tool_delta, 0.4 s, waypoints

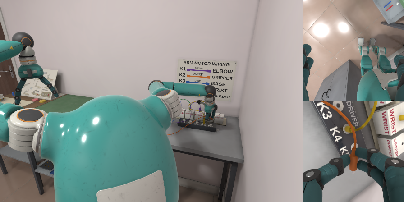R 374 537 1066, 22 90 38, 58 -43 69, 6, tips 0 -12 145, 12 10 146, -12 11 146. L -509 274 763, 0 100 0, 91 0 42, 126, tips 0 75 145, 12 -74 147, -12 -74 147. Base. Camera 1453, 0 36 93, 100 1 0

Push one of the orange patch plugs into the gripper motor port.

R491541484472488549494t500516492i500488495m500488495 L500500500 B500500500
